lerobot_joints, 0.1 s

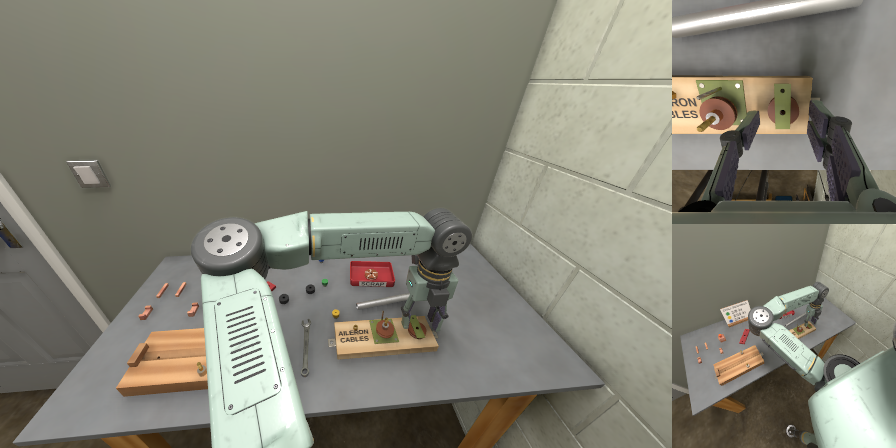R joints -32 106 85 114 74 87 -87, 618 -197 64, 0 0 -100, 8 -100 0, 57. Torso joints 599. Base. Camera 246 0 549, 86 0 -51, 0 -100 0
{"j1.pos": -32.5, "j2.pos": 106.1, "j3.pos": 85.4, "j4.pos": 114.5, "j5.pos": 73.6, "j6.pos": 87.3, "j7.pos": -87.2, "grip.pos": 47, "t1.pos": 599.4, "forward.pos": 0.0, "left.pos": 0.0, "turn_left.pos": 0.0}

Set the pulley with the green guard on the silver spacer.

{"j1.pos": -32.5, "j2.pos": 105.1, "j3.pos": 87.1, "j4.pos": 115.0, "j5.pos": 75.2, "j6.pos": 86.1, "j7.pos": -87.3, "grip.pos": 47, "t1.pos": 599.4, "forward.pos": 0.0, "left.pos": 0.0, "turn_left.pos": 0.0}
